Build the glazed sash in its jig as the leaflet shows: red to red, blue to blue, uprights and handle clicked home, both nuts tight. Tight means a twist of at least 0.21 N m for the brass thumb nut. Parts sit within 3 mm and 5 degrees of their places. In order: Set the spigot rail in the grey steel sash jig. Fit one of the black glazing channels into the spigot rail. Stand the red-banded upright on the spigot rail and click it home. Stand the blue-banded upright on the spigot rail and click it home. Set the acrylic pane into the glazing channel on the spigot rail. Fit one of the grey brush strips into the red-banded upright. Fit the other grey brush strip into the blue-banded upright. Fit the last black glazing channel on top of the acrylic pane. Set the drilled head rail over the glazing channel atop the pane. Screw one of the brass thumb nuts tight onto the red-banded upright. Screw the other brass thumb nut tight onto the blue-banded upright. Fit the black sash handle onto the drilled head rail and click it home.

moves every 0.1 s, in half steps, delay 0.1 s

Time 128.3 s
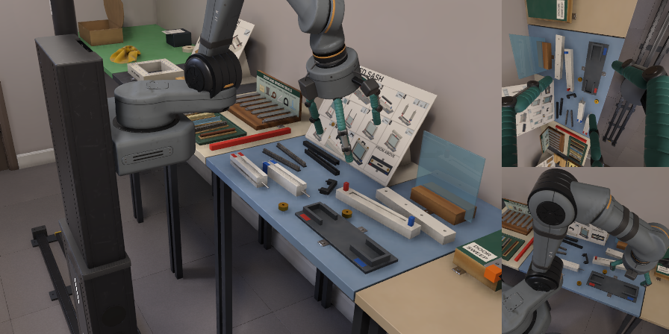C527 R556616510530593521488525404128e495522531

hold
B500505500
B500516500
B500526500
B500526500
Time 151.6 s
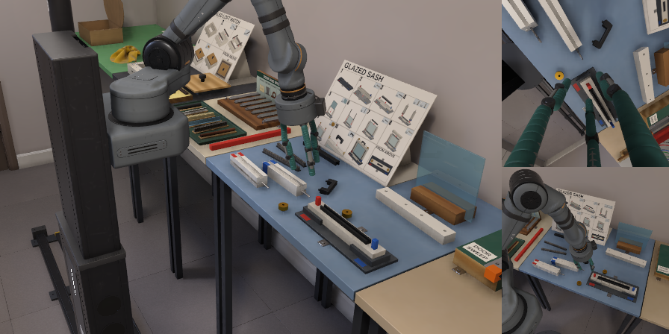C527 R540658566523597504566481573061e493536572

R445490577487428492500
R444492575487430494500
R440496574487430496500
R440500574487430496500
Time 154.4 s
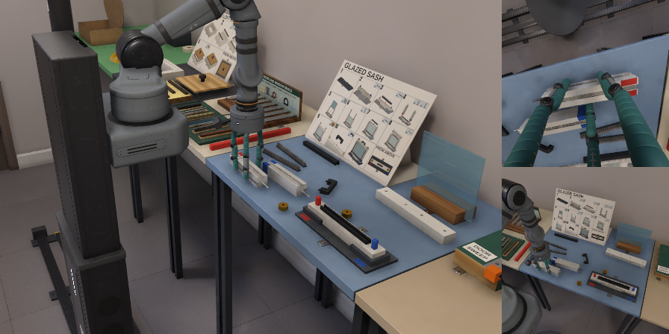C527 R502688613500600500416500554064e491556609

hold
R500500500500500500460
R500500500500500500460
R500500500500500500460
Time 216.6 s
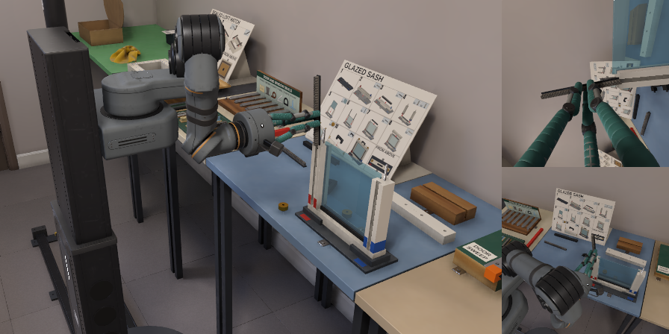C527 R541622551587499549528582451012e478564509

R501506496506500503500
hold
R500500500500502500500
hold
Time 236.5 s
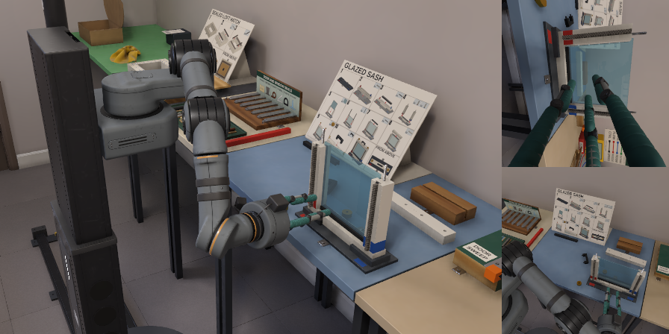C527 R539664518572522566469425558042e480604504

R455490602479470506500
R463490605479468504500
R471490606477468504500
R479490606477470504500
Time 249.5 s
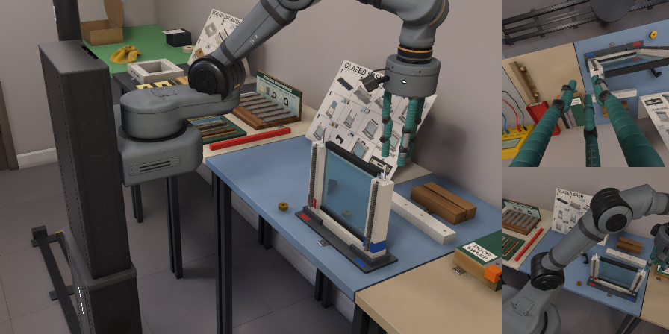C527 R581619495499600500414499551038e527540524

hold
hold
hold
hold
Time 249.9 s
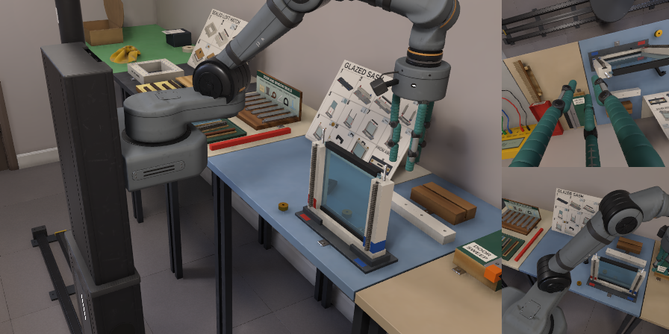C527 R582619493499600500414499551038e530540519

hold
hold
hold
hold
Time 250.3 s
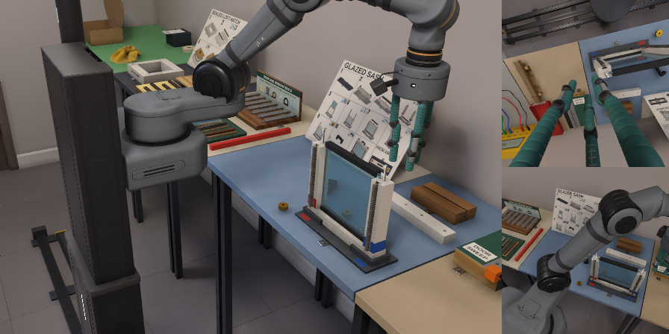C527 R582619493499600500414499551038e530540519

hold
hold
R517504530504502487538
R533510563507502471500
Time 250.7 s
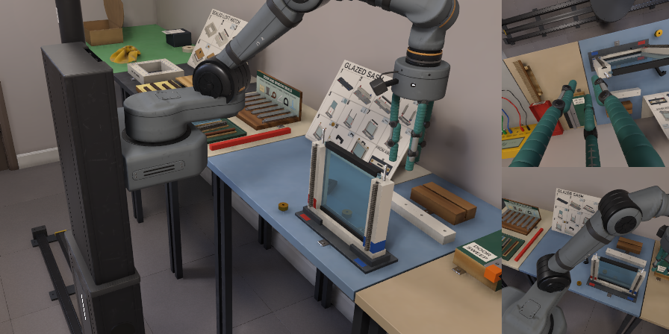C527 R583619493501600501414500551038e530540519

R543520587509502461500
R548532594510504457500
R550544591512504457500
R549550586511504461500
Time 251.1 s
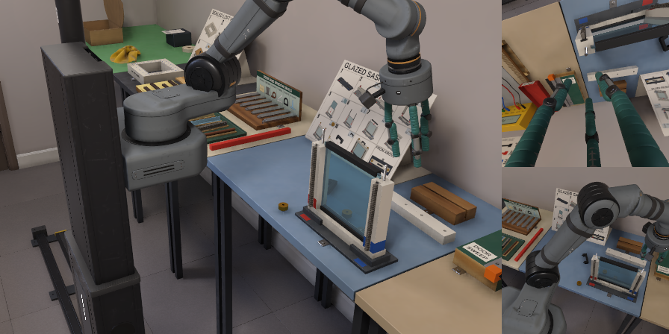C527 R592625512529595508418520553062e522537529

R544556581508504469500
R540562581504504480500
R537568578499502496500
R535572576497502508500
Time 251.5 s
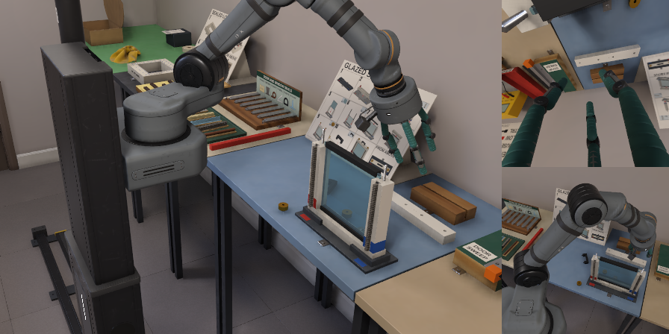C527 R602638530546588512424532557076e520540538

R535574576494500519500
R531576575493500527500
R530578569491500527500
R528576560492500521500
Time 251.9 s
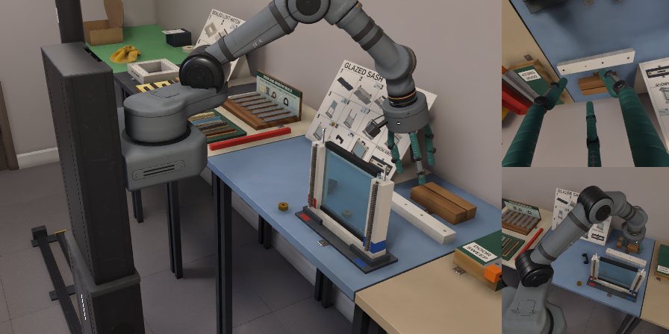C527 R609654546531595507420522555076e534550546

R521562540496500513500
R514546523499500506500
R509524508
R502508502
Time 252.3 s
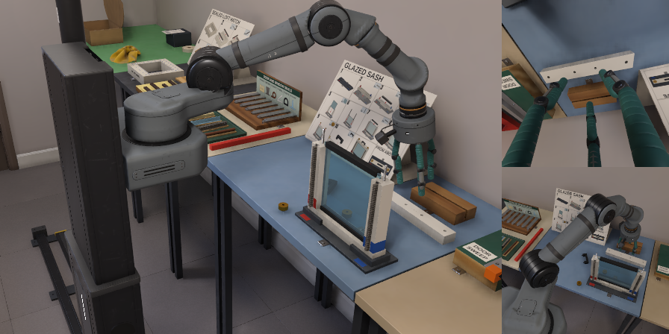C527 R613667554521598504418516555076e545564551

hold
hold
R499528496497500514500
R495558493495500526500
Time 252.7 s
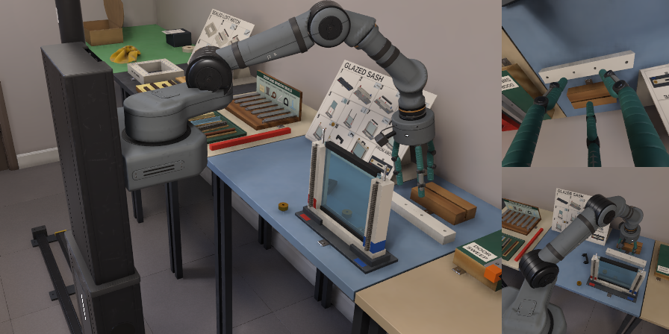C527 R613667554521598504418516555076e546564551

R496570491495502528500
R496564491496500524500
R495550495499500516500
R496540499
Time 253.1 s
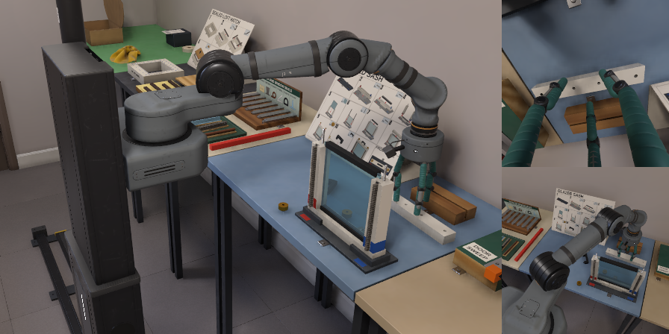C527 R612681552501600500416501555076e556581549

R500534500500500500500
R502530502
R502518500
R502506500
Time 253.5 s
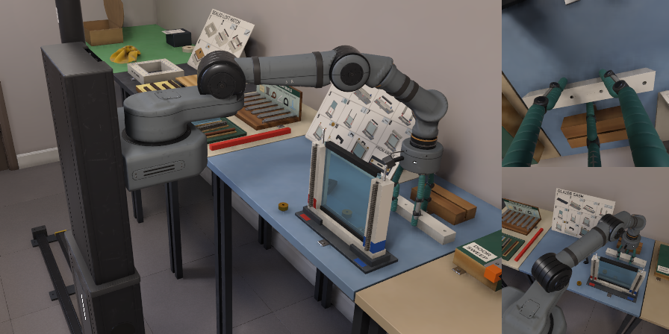C527 R611689552500600500416500555076e558589548

hold
R498500500500500500460
R500500500500500500460
R500500500500500500460
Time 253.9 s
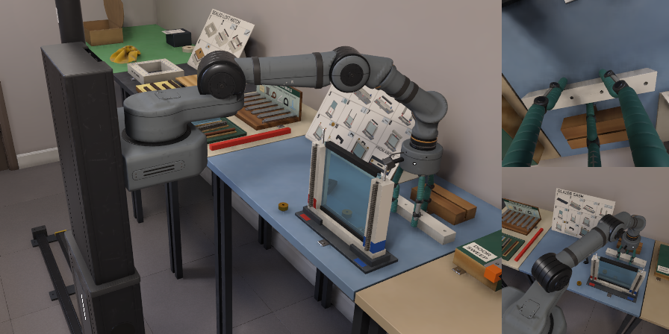C527 R611689552500600500416500555074e558589548

R500500500500500500460
R500500500500500500460
R500500500500500500490
R500500500500500500490
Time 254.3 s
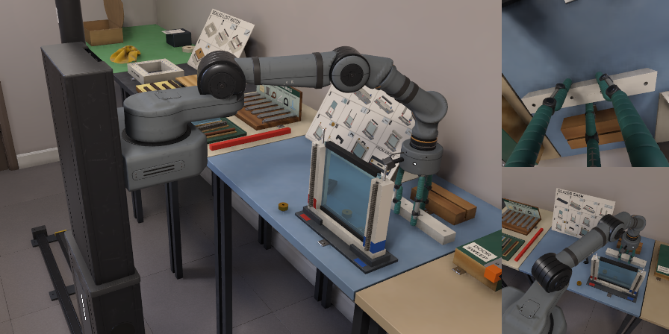C527 R611689552500600500416500555058e558589548

R500500500500500500490
hold
hold
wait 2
R500470500500506500500
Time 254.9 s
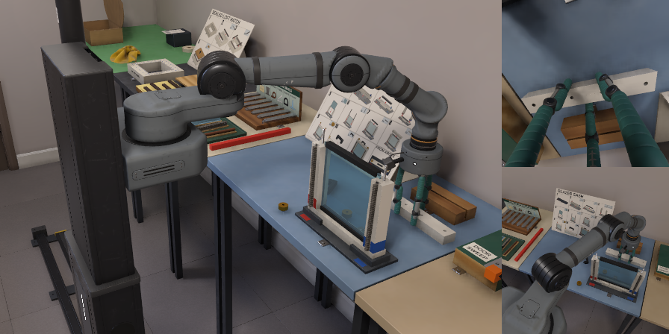C527 R611689552500600500416500555057e558589548

R500440500500514498500
R498414498501534492500
R494404497503554486500
R492400497504562480500
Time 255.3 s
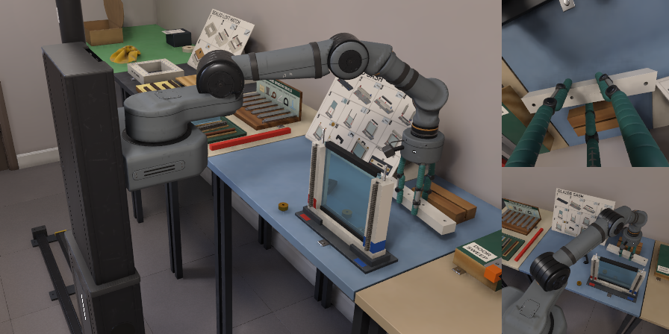C527 R612678552503600501424502565057e555579549

R492406497506562479500
R493410495508564477500
R491414494513564476500
R488416498515562476500
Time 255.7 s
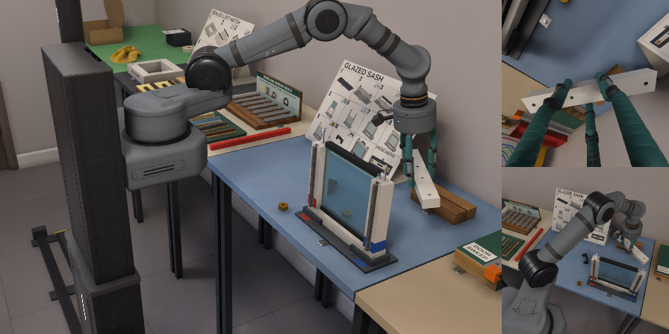C527 R610657551520598501464507593057e542559552

R484418497518562479500e426450515
R482422497522562482500
R479424494523562484500
R475428493524562490500
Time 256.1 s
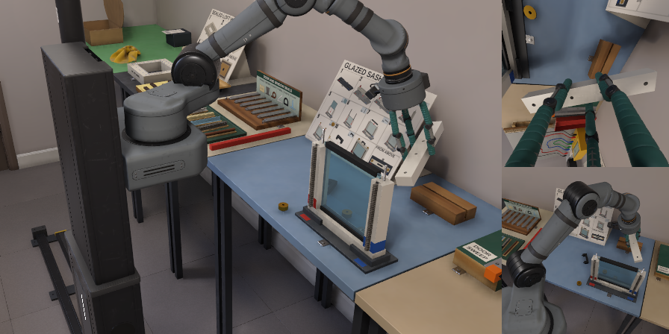C527 R607639550537593501511495599057e525547554

R469432492527562495500
R465438490528564501500
R460444487527564507500
R457452482524562511500
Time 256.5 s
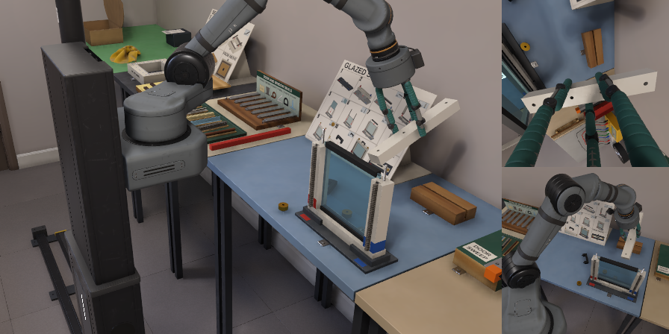C527 R600624548542591500554475580057e513538555

R451458479524562515500
R445466478523562520500
R442474475520562524500
R440484471518562526500
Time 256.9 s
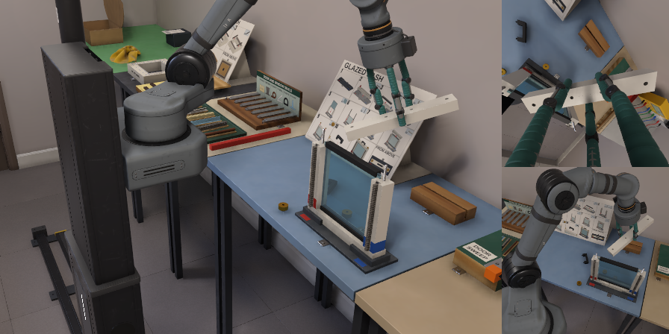C527 R589615544532595499586471541057e508533554

R437492468516564525500
R433504465511564526500
R434516463509564526500
R441530467506560521500
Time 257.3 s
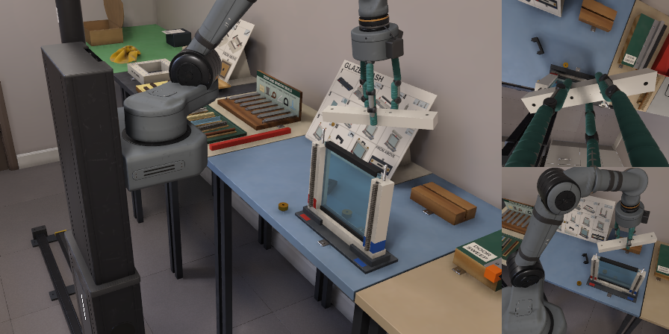C527 R576613537515599499599485493057e508532551

R452540473503554519500
R469538482502542513500
R483532491501528506500
R492518497
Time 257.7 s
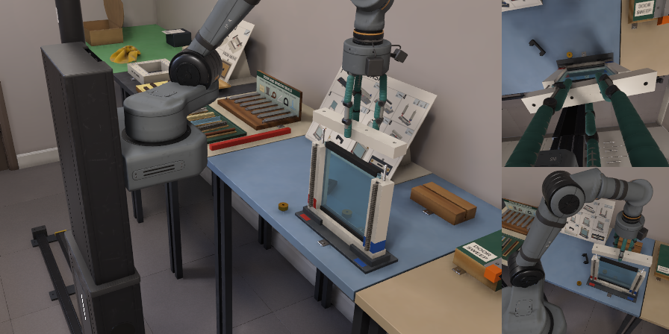C527 R566620532502600500589499454057e509533548

R498506500500504502500
hold
hold
hold
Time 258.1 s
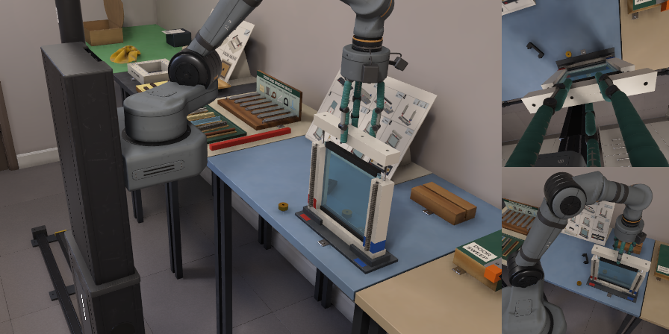C527 R565623531500600500586500448057e510534547

R500504500498498500500
R502508500
R502510500
R500510500
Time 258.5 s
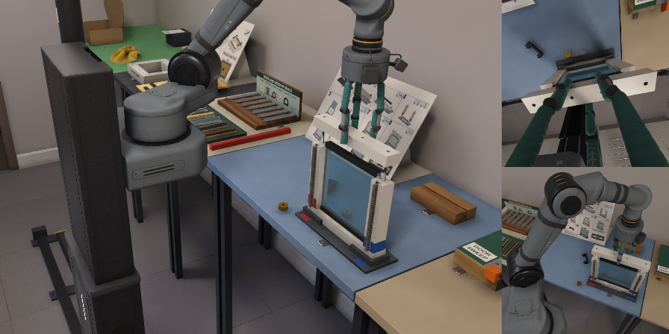C527 R565624531500600499586500449057e510534548

R500510500
R500510500
R500510500
R500512500
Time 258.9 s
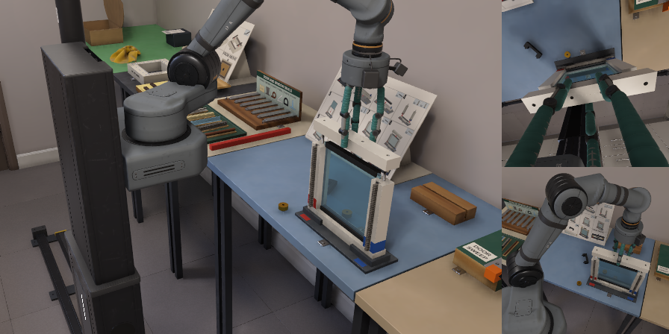C527 R565626531500600499586500449057e511535547

R500512500
R498510500e500514502
R500510500e500510502
R500510500
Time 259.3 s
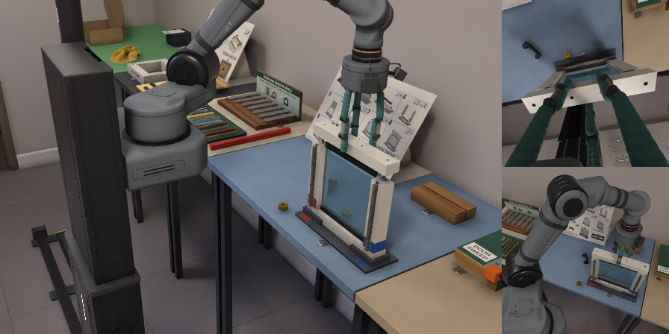C527 R565629531500600500586500449057e511537548

R500510500
R500510500
R500510500
R500510500
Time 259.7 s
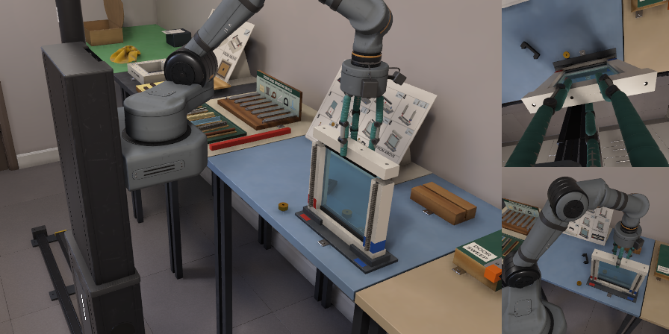C527 R565631531500600500586500449057e511537547

R500510500
R500510500
R500510500
R500510500
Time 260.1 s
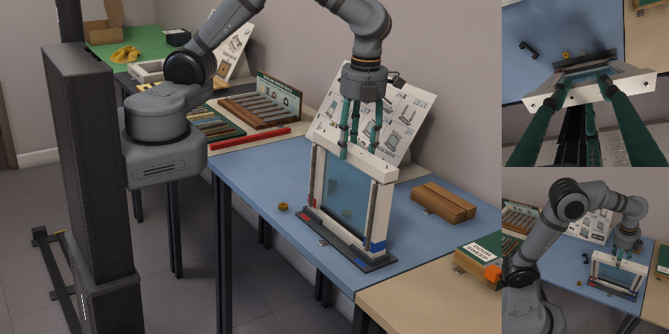C527 R565634531500600499586500449057e512538547

R498512500
R498512500
R500500500
hold
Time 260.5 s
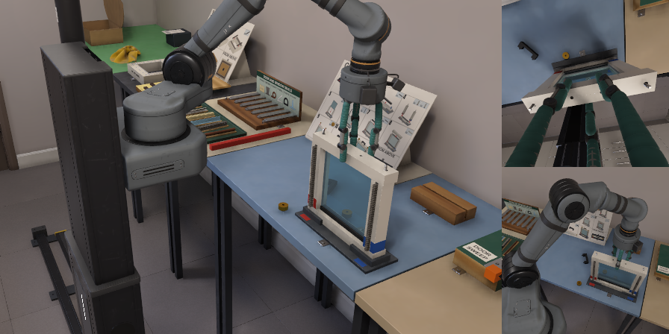C527 R565635531500600500586499449057e512539547

hold
hold
hold
hold
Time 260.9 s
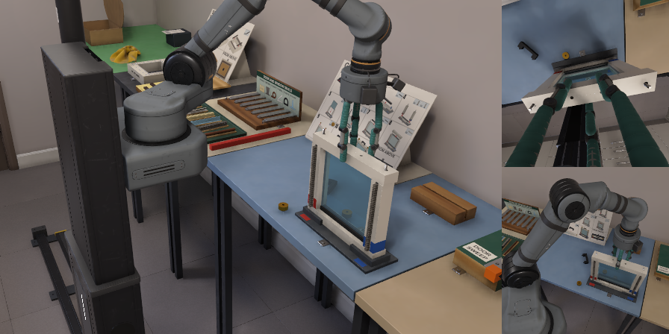C527 R565635531500600499586500449057e512539547

R500500500500500500515
R498500500
hold
hold
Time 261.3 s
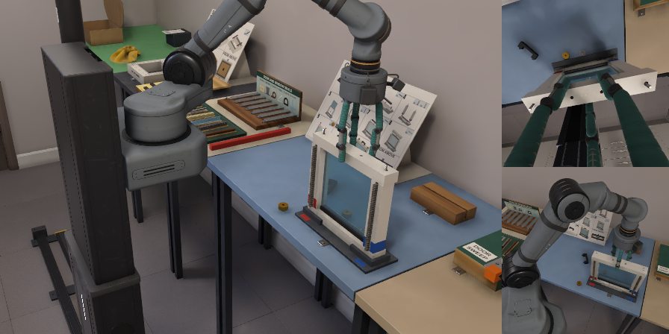C527 R565635531500600500586500449067e512539547

hold
hold
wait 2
R500472500
R498446502500494500468
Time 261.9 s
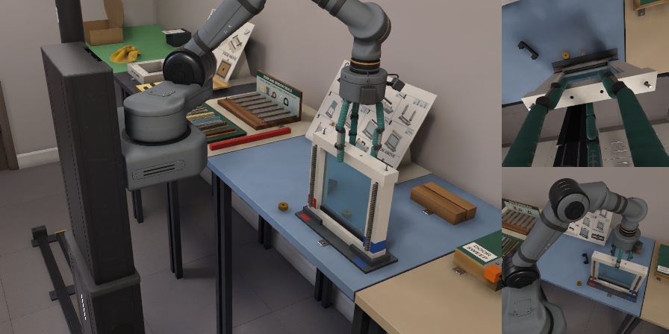C527 R565635531500600500586500449072e512538547

R485444505499472496500
R468458508498450491500
R448474517498438487500
R434488525499434486500
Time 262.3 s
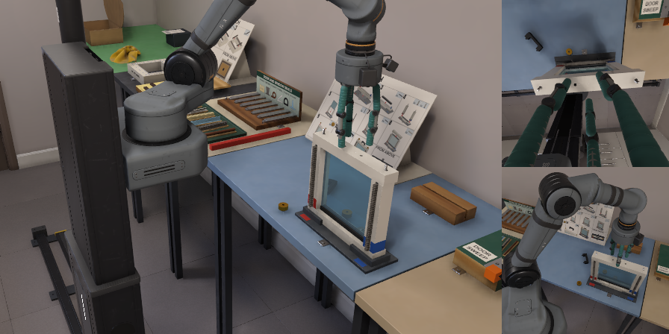C527 R562624532504600499594496467056e504533549

R426502529497432483500
R423510533495432483500
R422516537495434485500
R421520540493434484500
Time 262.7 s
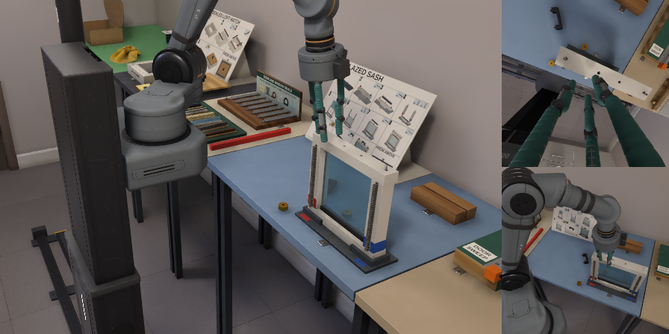C527 R546624538517598502597483517040e483525555

R425526541491432484500
R429530542488432486500
R438536541486432489500
R446542541483432491500e460506497
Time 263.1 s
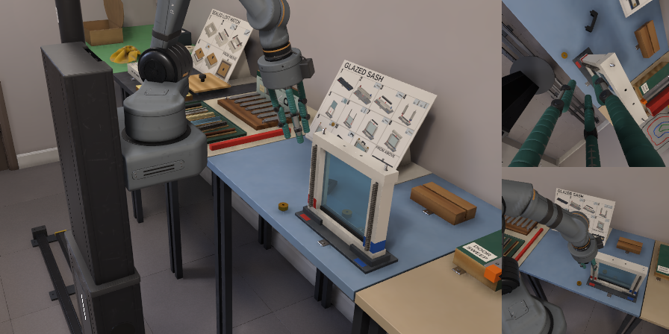C527 R530629547528596507574474563040e465523559

R456548539483432495500
R465552534482432497500
R482560529482432499500
R497568526480434500500
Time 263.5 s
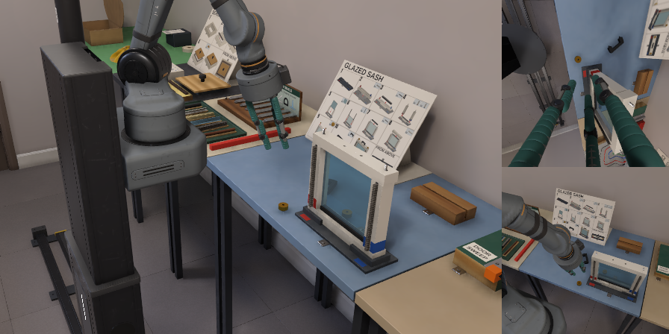C527 R520639555529595509531482593040e461525557

R514578521482434501500
R528584515484434501500
R535586506486440501500e580566496
R538582505489448502500e574566497
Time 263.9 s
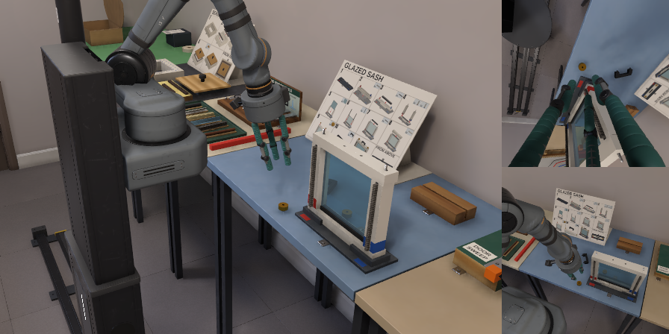C527 R522656560524597509482495598040e473535556

R532566504494460501500e552556495
R520546504498474500500e530544493
R508522501498488498500e511522498
Re500508500
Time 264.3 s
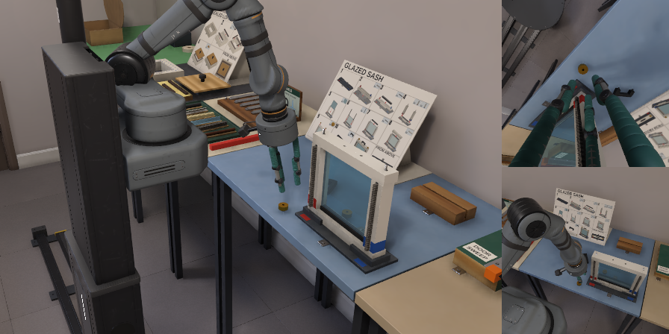C527 R529671561519598510453500588040e486547555

R502500500
hold
R500504500500500502500
R495528505494500513500
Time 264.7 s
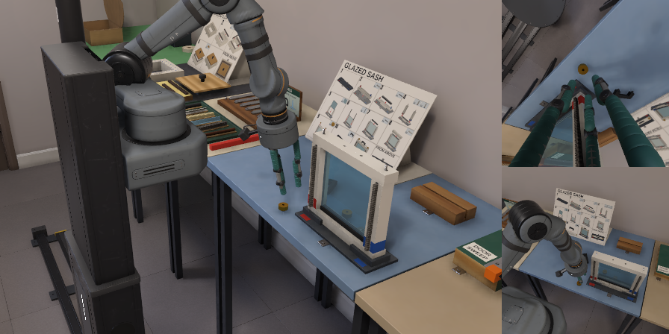C527 R529672561520598510451501587040e486548555

R492554509487500526500e607520538
R499562508487500528500
R497556504490500521500e587538522
R494544501496500511500
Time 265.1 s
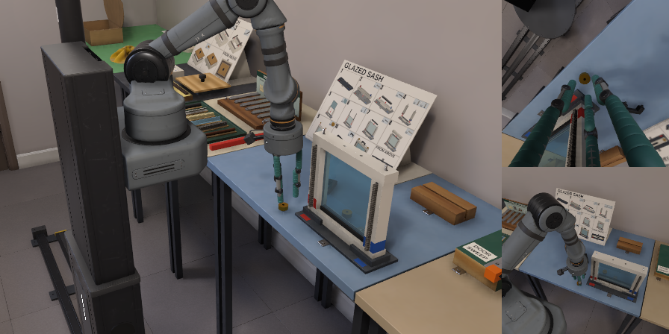C527 R528681562505600502451500587040e504552561

R494534501
R498520502
R502508500
hold
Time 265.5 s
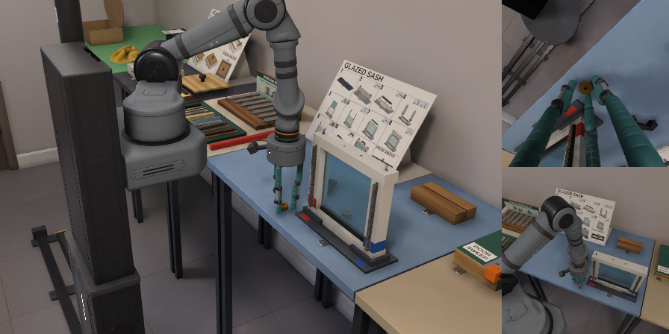C527 R527689563500600501451499587040e511558563

R498498500500500500460
hold
hold
hold
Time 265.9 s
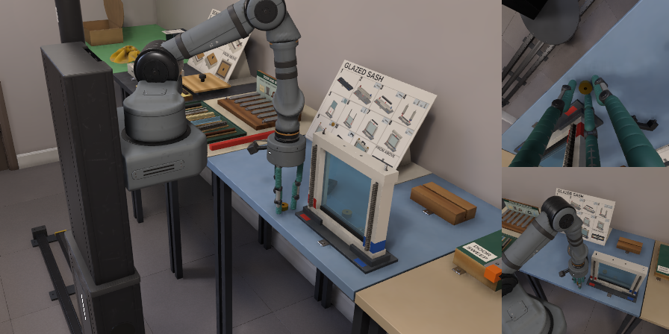C527 R527689562500600501451499587036e511558563

hold
hold
hold
hold
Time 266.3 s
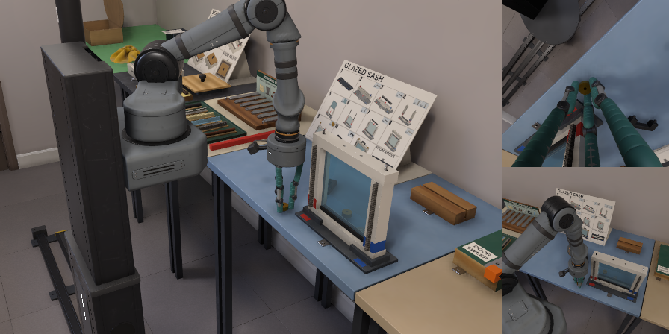C527 R527689562500600501451499587026e511558563

hold
hold
R499472504500496500500
R496442509500490498500
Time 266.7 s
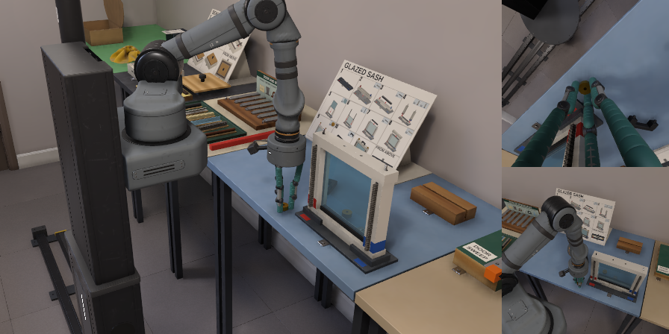C527 R527689563500600501451499587025e511558563

R495420515503476496500
R494410519505464493500
R500406520506454489500
R507404518506448487500
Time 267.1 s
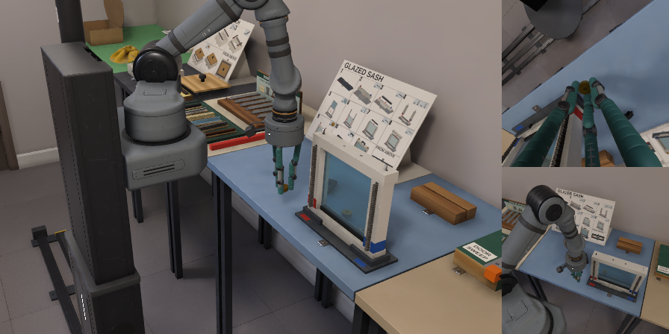C527 R527673566504600503437500578025e501545564

R514402515506444487500
R518404511505442485500
R524406504503440486500
R529406499498440487500
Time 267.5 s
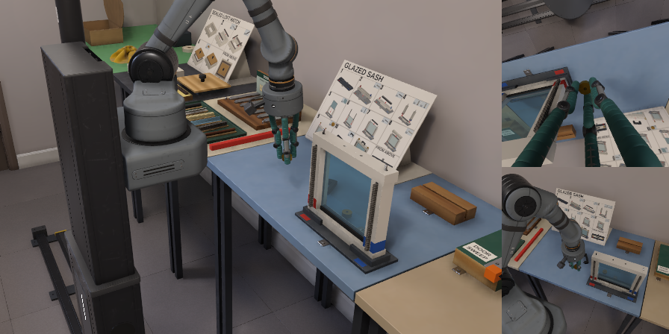C527 R529652569512599510412506547025e484532563

R536408494493442493500
R541410487488442498500
R549418474485442505500
R555430465482444509500
